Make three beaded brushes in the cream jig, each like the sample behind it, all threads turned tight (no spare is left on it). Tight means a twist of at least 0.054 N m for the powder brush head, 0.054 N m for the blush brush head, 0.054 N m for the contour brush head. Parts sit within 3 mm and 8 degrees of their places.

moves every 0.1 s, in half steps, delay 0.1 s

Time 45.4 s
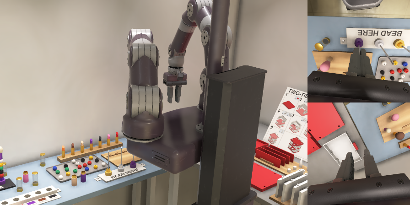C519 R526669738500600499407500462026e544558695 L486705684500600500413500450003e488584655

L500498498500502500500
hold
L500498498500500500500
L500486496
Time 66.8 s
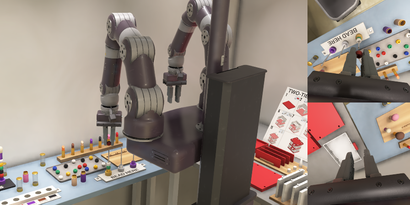C519 R526669738500600499407500462026e544559695 L461690665500600500400500496016e472568639

L500524498
L500526498
L500528498
L500532498
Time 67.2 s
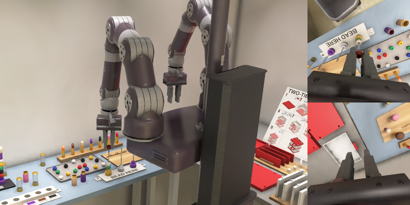C519 R526669738500600499407500462026e544559695 L461695665500600500400500496016e471572641

L500542498
L500552498
L500544498
L500528498
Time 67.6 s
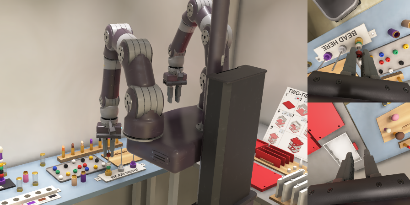C519 R526669738500600499407500462026e544559695 L461704665500600499400500496016e470580645

L500512496
hold
hold
hold
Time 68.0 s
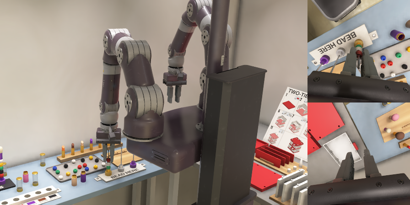C519 R526669738500600499407500462026e544559695 L461708665500600500400500496016e469583647

L500500498500500500510
hold
hold
hold
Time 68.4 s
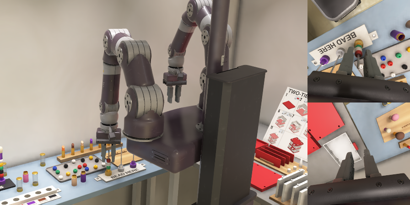C519 R526669738500600499407500462026e544559695 L461709665500600500400500496026e469583647

L502496498
L500484498
L500466498500498500500
L498438500500494500500
L492422502500490500500
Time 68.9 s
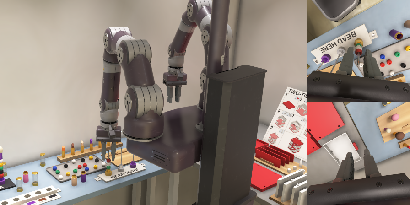C519 R526669738500600499407500462026e544559695 L461705665500600500400500496026e469580645

L464440518500480500500
L434472535500470500500
L413494547500464500500
L407504551500464500500
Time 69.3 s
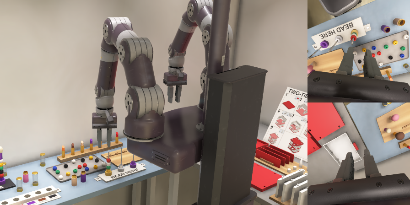C519 R527668737500600499407500462026e544559695 L454693669500600500402500482026e468573641

L409510551500466500500
L413516547500466500500
L421536541500468502500
L432558535502470502500
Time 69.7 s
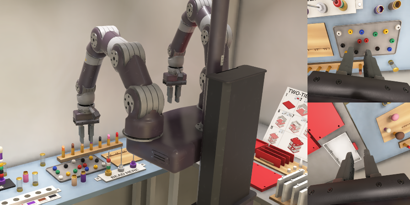C519 R526669738500600499407500462026e544559695 L435696680501600499410501457026e458582644

L452576525502474502500
L474584514502480502500
L490568504502486502500
L498544500502492502500
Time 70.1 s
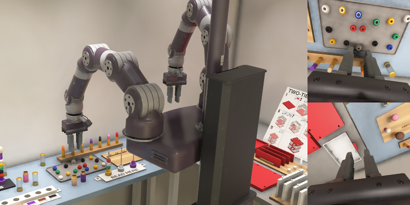C519 R526669738500600499407500462026e544559694 L424710686501600499419500441026e451600648

L500522498
L502508498
hold
hold
